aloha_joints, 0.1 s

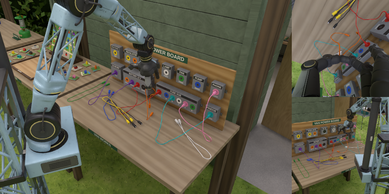R joints 3 18 31 116 -17 38 -24, 615 241 274, 18 7 -98, 44 88 14, 0, tips 0 -11 159, 30 94 176, 0 7 162, -30 94 177. Torso joints 534. Base. Camera 178 -888 985, 29 79 -54, 94 -34 1
[0.046, 0.321, 0.541, 2.023, -0.300, 0.665, -0.419, 0.00, 0.000, -0.011, 0.159, 0.030, 0.094, 0.176, 0.000, 0.007, 0.162, -0.030, 0.094, 0.177, 0.534, 0.000, 0.000, 0.000]

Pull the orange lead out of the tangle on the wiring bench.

[0.054, 0.317, 0.484, 2.155, -0.338, 0.533, -0.350, 0.00, 0.000, 0.013, 0.140, 0.030, 0.093, 0.177, 0.000, -0.029, 0.129, -0.030, 0.093, 0.177, 0.534, 0.000, 0.000, 0.000]
